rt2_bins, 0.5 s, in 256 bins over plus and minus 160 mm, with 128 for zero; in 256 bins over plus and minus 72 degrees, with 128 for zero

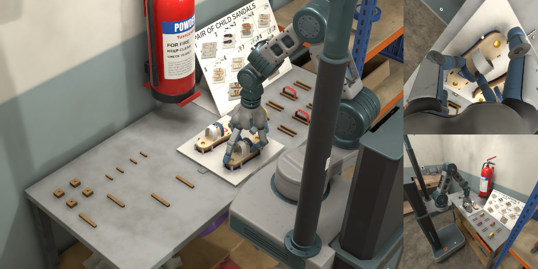R 341 -132 58, 2 0 -100, 100 0 2, 36, tips 0 -27 155, 97 0 156, 0 28 157, -98 0 156. Base. Camera -504 1022 1263, 52 -58 -63, -74 -67 0

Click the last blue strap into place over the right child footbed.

0 128 128 128 128 128 128 183 128 112 134 128 128 128 128 153 140 128 128 128 128 128 128
